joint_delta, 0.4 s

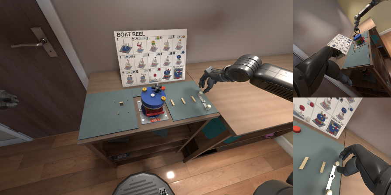R joints 134 83 -125 113 67 -61 49, 488 -429 69, -1 1 -100, 97 -23 -1, 28, tips 15 25 124, 24 68 125, 6 68 125, -10 40 67, -21 39 60. L joints 90 100 -73 108 153 -62 -68, 388 344 187, 21 -45 -87, -37 78 -50, 96, tips 15 12 123, 21 -106 124, 4 -106 125, -13 -107 122, -28 -104 102. Torso joints 183. Base. Head -13 40. Camera 155 -20 462, 63 -17 -75, -22 -97 4

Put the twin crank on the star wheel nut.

R488505496495500524480499t500500500i500500500m500500500r500499499l500500500 B500500500 E499500
